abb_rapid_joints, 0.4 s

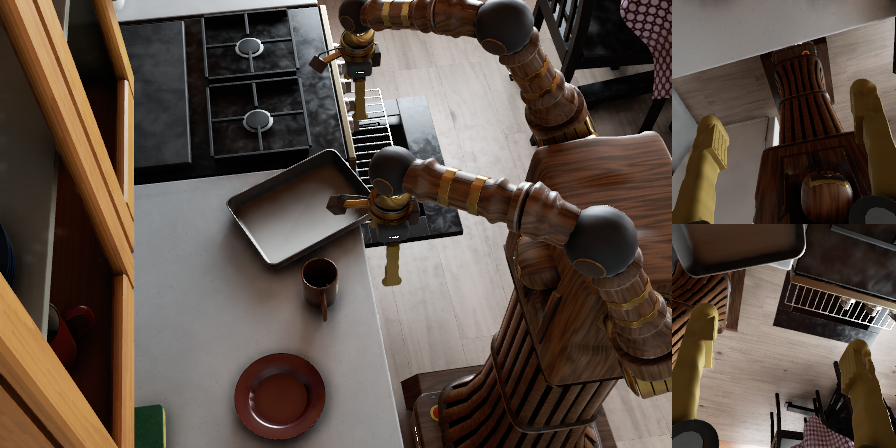R joints 154 -3 -39 99 21 -63 -45, 410 -429 1137, 0 0 -100, 0 -100 0, 100. L joints 157 -8 36 78 -8 -79 37, 431 4 1221, 0 0 -100, 0 -100 0, 100. Torso joints 413. Camera 615 692 2330, -8 -56 -83, -99 14 0
T_ROB_R: MoveAbsJ [154.2,-2.6,-38.7,98.9,20.9,-62.8,-44.8], vmax, fine, tool0;
T_ROB_R: g_MoveTo 100.0;
T_ROB_L: MoveAbsJ [157.1,-7.5,35.5,77.9,-8.3,-78.7,37.1], vmax, fine, tool0;
T_ROB_L: g_MoveTo 100.0;
Set_torso [412.8];

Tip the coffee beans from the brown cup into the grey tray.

T_ROB_R: MoveAbsJ [153.8,-2.5,-38.6,98.9,21.0,-62.5,-44.8], vmax, fine, tool0;
T_ROB_L: MoveAbsJ [156.9,-7.7,35.4,78.1,-8.2,-78.2,37.0], vmax, fine, tool0;
Set_torso [370.9];
